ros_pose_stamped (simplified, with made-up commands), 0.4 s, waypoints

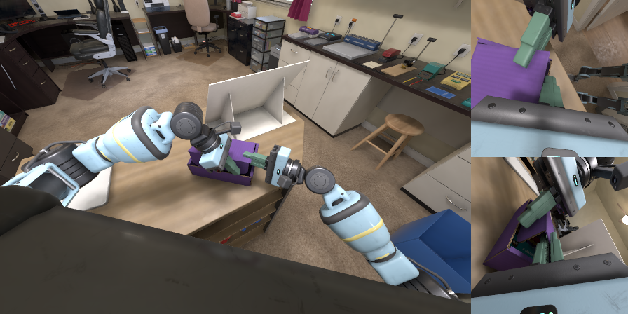R 473 45 119, 26 96 -11, 30 2 95, 6. L 428 73 98, 0 -54 -84, -100 -1 0, 0. Base. Head 12 51. Camera 160 16 503, 62 13 -78, 21 -98 0
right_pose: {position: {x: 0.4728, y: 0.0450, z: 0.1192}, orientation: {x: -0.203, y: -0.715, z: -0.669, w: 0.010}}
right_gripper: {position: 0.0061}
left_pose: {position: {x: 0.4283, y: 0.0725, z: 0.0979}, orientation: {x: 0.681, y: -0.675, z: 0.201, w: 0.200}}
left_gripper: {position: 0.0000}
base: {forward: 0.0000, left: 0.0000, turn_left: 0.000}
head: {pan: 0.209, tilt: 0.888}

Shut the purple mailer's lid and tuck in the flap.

right_pose: {position: {x: 0.4649, y: 0.0485, z: 0.1107}, orientation: {x: -0.179, y: -0.720, z: -0.670, w: 0.003}}
right_gripper: {position: 0.0042}
left_pose: {position: {x: 0.4307, y: 0.0720, z: 0.0977}, orientation: {x: 0.680, y: -0.674, z: 0.207, w: 0.199}}
base: {forward: -0.0002, left: -0.0005, turn_left: 0.001}
